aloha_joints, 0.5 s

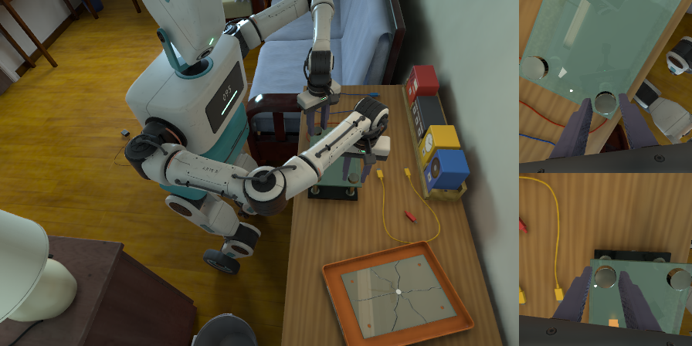R joints 91 5 -86 67 89 -94 -37, 518 6 110, 0 1 -100, -99 -15 0, 41. L joints 110 45 -107 124 -80 81 36, 361 165 110, 0 0 -100, -64 -77 0, 41. Torso joints 297. Base. Camera 524 -527 861, -31 50 -81, 92 37 -12
[1.915, 0.791, -1.860, 2.170, -1.397, 1.405, 0.637, 0.32, 1.582, 0.092, -1.498, 1.172, 1.559, -1.641, -0.639, 0.32, 0.297, 0.000, 0.000, 0.000]

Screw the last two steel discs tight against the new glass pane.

[1.970, 0.774, -1.924, 2.166, -1.372, 1.366, 1.709, 0.32, 1.583, 0.091, -1.500, 1.176, 1.555, -1.642, -1.724, 0.32, 0.298, 0.000, 0.000, 0.000]
